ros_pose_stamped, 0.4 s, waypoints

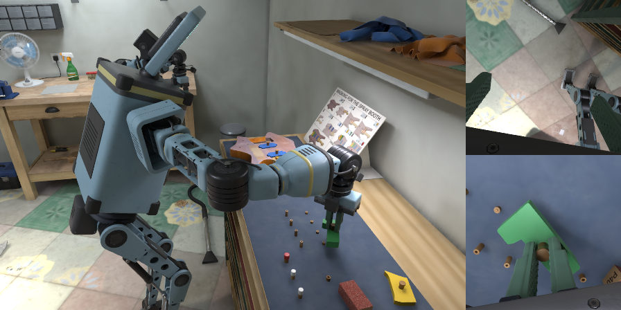R 377 -646 98, 0 -1 -100, 35 -94 1, 13. L 374 415 191, 1 0 -100, -2 -100 0, 110. Base. Camera -233 -1136 711, 45 77 -46, 86 -51 -2
right_pose: {position: {x: 0.3774, y: -0.6464, z: 0.0984}, orientation: {x: 0.984, y: 0.179, z: 0.001, w: 0.004}}
right_gripper: {position: 0.0133}
left_pose: {position: {x: 0.3742, y: 0.4148, z: 0.1909}, orientation: {x: -1.000, y: 0.008, z: -0.006, w: 0.000}}
left_gripper: {position: 0.1100}
base: {forward: 0.0000, left: 0.0000, turn_left: 0.000}

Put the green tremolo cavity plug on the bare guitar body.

right_pose: {position: {x: 0.4029, y: -0.5729, z: 0.1391}, orientation: {x: 0.993, y: 0.118, z: 0.000, w: 0.003}}
right_gripper: {position: 0.0001}
left_pose: {position: {x: 0.3740, y: 0.4147, z: 0.1915}, orientation: {x: -1.000, y: 0.008, z: -0.005, w: 0.000}}
base: {forward: 0.0000, left: 0.0001, turn_left: 0.000}
